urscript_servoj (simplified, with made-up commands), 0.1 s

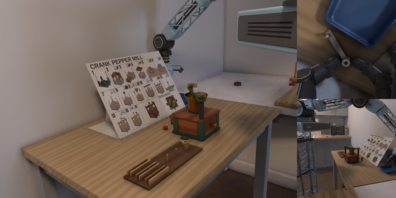R joints -8 79 31 61 -39 47 -123, 842 347 844, 1 5 -100, -97 26 0, 26, tips 0 -27 176, 30 97 175, 0 22 178, -30 100 175. Torso joints 693. Base. Camera -480 499 1212, 96 -5 -28, -7 -100 -6
servoj([-0.1431, 1.3801, 0.5399, 1.0598, -0.6805, 0.8278, -2.1406])
rq_move(212)
set_thumb([0.000, -0.027, 0.176])
set_index([0.030, 0.097, 0.175])
set_middle([0.000, 0.022, 0.178])
set_ring([-0.030, 0.100, 0.175])
set_torso([0.693])
set_base([0.000, 0.000, 0.0000])

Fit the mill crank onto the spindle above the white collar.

servoj([-0.1426, 1.3828, 0.5426, 1.0568, -0.6831, 0.8300, -2.1536])
rq_move(214)
set_index([0.030, 0.096, 0.175])
set_base([0.000, 0.000, 0.0006])
